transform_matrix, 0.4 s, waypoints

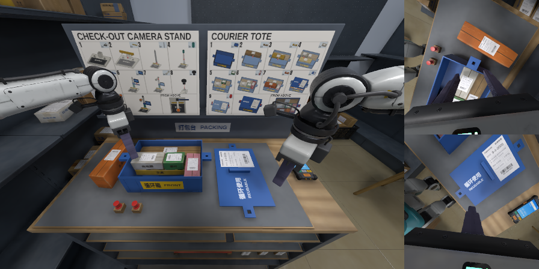R 378 -218 167, 1 0 -100, 68 -73 0, 0. L 532 273 140, 0 0 -100, 84 55 0, 73. Base. Head 0 38. Camera 156 0 505, 79 0 -62, 0 -100 0
right matrix: 0.729 0.684 0.005 0.378 0.684 -0.729 0.000 -0.218 0.004 0.004 -1.000 0.167; gripper: 0.000
left matrix: -0.547 0.837 0.001 0.532 0.837 0.547 -0.001 0.273 -0.002 0.000 -1.000 0.140; gripper: 0.073
base: 0.000 0.000 0.000
head: 0.001 0.665

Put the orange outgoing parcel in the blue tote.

right matrix: 0.729 0.684 0.005 0.378 0.684 -0.729 0.000 -0.218 0.003 0.004 -1.000 0.167
left matrix: -0.852 0.524 0.003 0.539 0.524 0.852 -0.002 0.324 -0.004 0.000 -1.000 0.141
